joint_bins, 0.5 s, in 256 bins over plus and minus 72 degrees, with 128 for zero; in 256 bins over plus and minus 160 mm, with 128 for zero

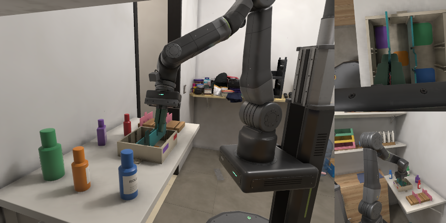R joints -14 17 99 24 51 -64, 475 113 77, 18 37 -91, 90 -43 0, 2. Torso joints 371. Camera 518 708 284, -11 -96 -25, -99 11 0

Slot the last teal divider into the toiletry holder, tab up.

128 133 131 130 122 125 1 128
